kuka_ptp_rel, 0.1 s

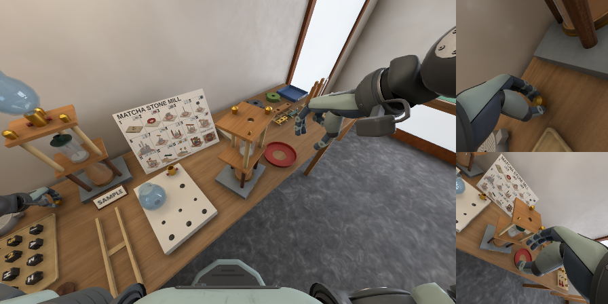R joints 165 50 75 120 77 -34 -34, 363 -169 422, 1 0 -100, 92 39 1, 34, tips 13 16 104, 20 63 105, 5 63 105, -8 34 55. L joints 100 84 48 51 25 -18 -80, 395 724 21, 0 0 -100, -90 -43 0, 17, tips 12 -22 104, 20 -52 106, 5 -51 105, -8 -34 52. Torso joints 689. Base. Head 0 49. Camera 131 2 639, 66 0 -75, 0 -100 0

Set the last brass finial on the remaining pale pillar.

R: GRIP(34.2)
L: PTP_REL {A1 0.56, A2 0.11, A3 0.06, A4 -0.06, A5 0.61, A6 -0.14, A7 -0.66}
L: GRIP(1.6)
L: SET_ring({ring_x 0.0, ring_y 0.0, ring_z -1.0})
